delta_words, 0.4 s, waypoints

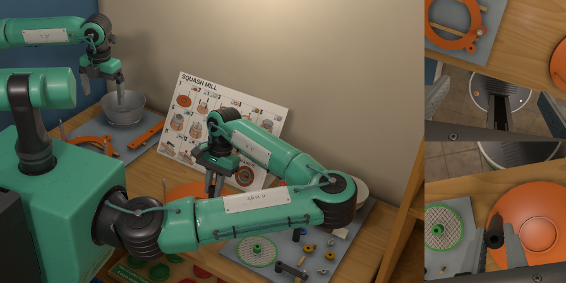R 28 933 1063, -11 98 -18, -84 0 54, 21. L -300 780 1304, 0 100 0, 91 0 -42, 110. Base. Camera 1108, 2 58 81, 100 -3 0

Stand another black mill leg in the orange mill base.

R down 54 near 1 cw 1 close 21 L right 0 B500500500
